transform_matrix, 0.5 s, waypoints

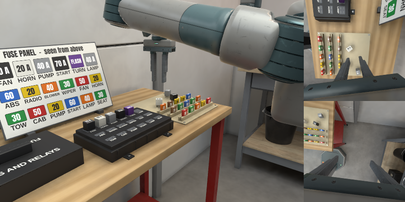R 412 -441 1155, 0 0 -100, 0 -100 0, 128. L 618 -38 979, -1 1 -100, 98 20 -1, 36. Base. Camera -34 766 1212, 62 -72 -31, -76 -65 1
right matrix: 1.000 0.000 -0.002 0.412 0.000 -1.000 0.001 -0.441 -0.002 -0.001 -1.000 1.155; gripper: 0.128
left matrix: -0.201 0.980 -0.012 0.618 0.980 0.201 0.006 -0.038 0.008 -0.010 -1.000 0.979; gripper: 0.036
base: 0.000 0.000 0.000

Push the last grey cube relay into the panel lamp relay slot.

right matrix: 1.000 0.000 -0.003 0.412 0.000 -1.000 0.001 -0.441 -0.003 -0.001 -1.000 1.155
left matrix: -0.311 0.950 0.000 0.646 0.950 0.311 0.001 -0.139 0.001 0.000 -1.000 0.929
